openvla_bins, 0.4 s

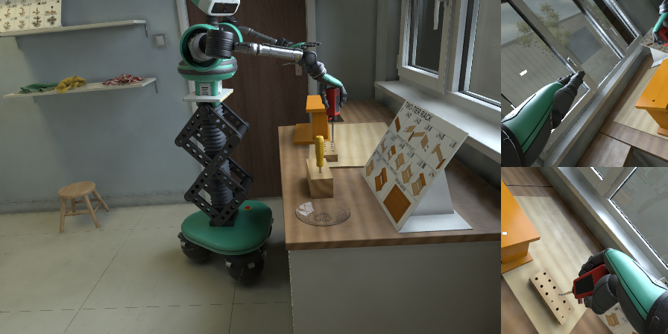R 320 -250 1491, 7 92 38, 96 -17 23, 32, tips -6 23 121, 22 64 124, 6 74 125, -11 81 121, -27 69 110. L 319 -595 2059, 54 83 -12, -46 42 78, 29, tips 55 -104 74, 27 -144 97, 4 -153 102, -18 -145 97, -40 -123 85. Base. Camera 1291, -9 -93 -36

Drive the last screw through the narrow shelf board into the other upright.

123 96 119 128 127 128 44 128 128 128 128 128 128 128 128 128 128 128 128 128 128 128 128 128 128 128 128 128 78 128 128 128 128 128 128 128 128 128 128 128 128 128 128 128 128 128 128
